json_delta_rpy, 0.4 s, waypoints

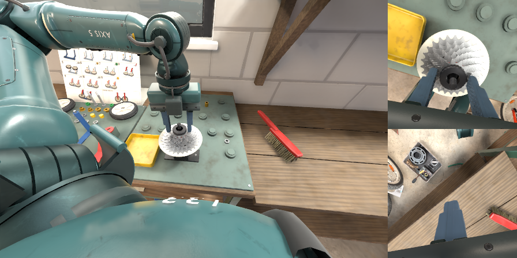R 361 -268 194, 0 0 -100, 0 100 0, 0. L 292 222 139, 0 0 -100, 56 -83 0, 47. Base. Head 33 45. Camera 97 44 392, 59 39 -71, 55 -84 0

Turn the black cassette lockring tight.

{"right": {"position": {"x": 0.1, "y": 0.1, "z": 0.0}}, "left": {"position": {"x": 0.3, "y": -0.4, "z": 0.0}, "rotation": {"roll": 0.1, "pitch": -0.1, "yaw": 47.2}, "grip": 0.25}, "base": {"forward": -0.1, "left": 0.0, "turn_left": 0.0}, "head": {"pan": -0.1, "tilt": 0.0}}
